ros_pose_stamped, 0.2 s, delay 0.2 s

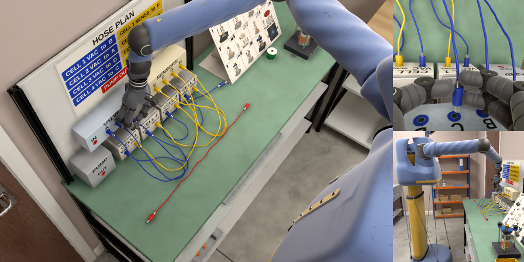R 827 42 180, -2 24 -97, -12 96 24, 7, tips 0 -17 158, 15 9 160, -15 16 160. Base. Camera 115 464 1319, 39 -40 -83, -72 -70 0
pose: {position: {x: 0.8274, y: 0.0423, z: 0.1797}, orientation: {x: 0.063, y: -0.991, z: -0.122, w: 0.004}}
gripper: {position: 0.0070}
thumb: {thumb_x: 0.0000, thumb_y: -0.0170, thumb_z: 0.1582}
index: {index_x: 0.0152, index_y: 0.0093, index_z: 0.1602}
middle: {middle_x: -0.0152, middle_y: 0.0156, middle_z: 0.1598}
base: {forward: 0.0000, left: 0.0000, turn_left: 0.000}

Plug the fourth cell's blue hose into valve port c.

pose: {position: {x: 0.8361, y: 0.0416, z: 0.1796}, orientation: {x: 0.036, y: -0.992, z: -0.117, w: 0.015}}
gripper: {position: 0.0000}
thumb: {thumb_x: 0.0000, thumb_y: -0.0110, thumb_z: 0.1552}
index: {index_x: 0.0152, index_y: 0.0033, index_z: 0.1572}
middle: {middle_x: -0.0152, middle_y: 0.0106, middle_z: 0.1578}
